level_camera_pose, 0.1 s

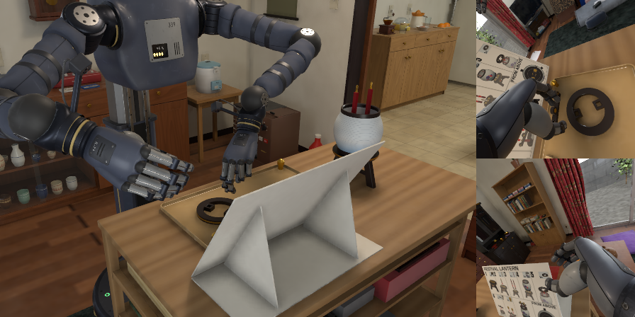R -95 293 619, 73 48 48, 56 -1 -83, 34, tips 15 23 125, 21 71 125, 4 71 125, -12 72 122, -28 74 109. L -6 516 981, 1 100 2, 38 -2 93, 39, tips 15 -20 124, 23 -74 126, 6 -73 126, -10 -40 66, -21 -39 60. Base. Camera 618, 0 41 91, 100 -1 0
R476573405573548548556499417034t500500500i500500500m500500500r500500500l500500500 L498629495501600502538498593039t500500500i500500500m500500500r500500500l500500500 B500500500

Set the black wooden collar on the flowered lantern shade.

Rm500499500 L488635490500600501545499589038r500500499l501500499
